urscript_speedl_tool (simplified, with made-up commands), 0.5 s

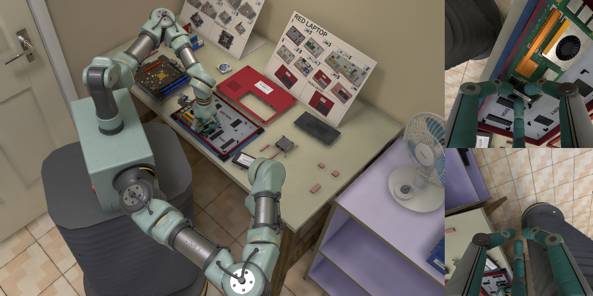R 124 1146 625, 0 100 0, -100 0 2, 13, tips 0 -15 146, 13 7 146, -13 7 147. L -47 1308 1121, 3 100 1, -26 0 97, 21, tips 0 19 132, 16 -9 133, -16 -9 133. Base. Camera 2136, 1 79 61, 100 -1 0

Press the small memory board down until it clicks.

right: speedl(in_tool([0.000, 0.000, 0.000, 0.00, 0.00, 0.00]), a=5)
right: rq_move(230)
right: set_thumb([0.000, 0.000, 0.000])
right: set_index([0.000, 0.000, 0.000])
right: set_middle([0.000, 0.000, 0.000])
left: speedl(in_tool([-0.015, 0.008, 0.016, 0.00, 0.03, 0.00]), a=5)
left: rq_move(245)
left: set_thumb([0.000, -0.012, 0.000])
left: set_index([-0.011, 0.005, -0.002])
left: set_middle([0.011, 0.006, -0.002])
set_base([0.000, 0.000, 0.000])
